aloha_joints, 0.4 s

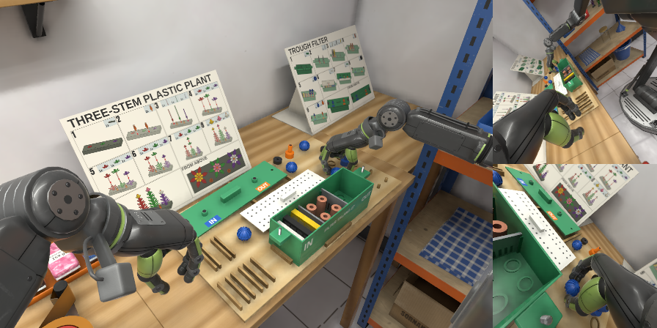R joints 17 56 -15 93 65 -60 -11, 493 -390 33, -1 0 -100, 93 36 -1, 29, tips 16 23 124, 23 66 125, 6 67 125, -10 40 63, -21 39 57. L joints 87 64 -82 113 116 -68 -44, 388 183 201, -1 0 -100, -1 100 0, 20, tips 15 -30 124, 24 -64 126, 6 -65 126, -10 -40 66, -21 -39 60. Torso joints 458. Base. Camera 110 300 614, 59 -54 -60, -67 -74 0
[1.510, 1.119, -1.426, 1.979, 2.023, -1.181, -0.772, 0.20, 0.015, -0.030, 0.124, 0.024, -0.064, 0.126, 0.006, -0.065, 0.126, -0.010, -0.040, 0.066, -0.021, -0.039, 0.060, 0.294, 0.986, -0.262, 1.632, 1.135, -1.047, -0.194, 0.30, 0.016, 0.023, 0.124, 0.023, 0.066, 0.125, 0.006, 0.067, 0.125, -0.010, 0.040, 0.063, -0.021, 0.039, 0.057, 0.458, 0.000, 0.000, 0.000]

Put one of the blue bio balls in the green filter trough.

[1.510, 1.119, -1.426, 1.979, 2.024, -1.181, -0.772, 0.20, 0.015, -0.029, 0.124, 0.024, -0.063, 0.126, 0.006, -0.065, 0.126, -0.010, -0.040, 0.066, -0.021, -0.039, 0.060, 0.452, 1.059, -0.293, 1.752, 1.189, -1.299, -0.130, 0.15, 0.016, 0.029, 0.124, 0.023, 0.063, 0.125, 0.006, 0.063, 0.124, -0.010, 0.041, 0.059, -0.021, 0.040, 0.054, 0.458, 0.000, 0.000, 0.000]
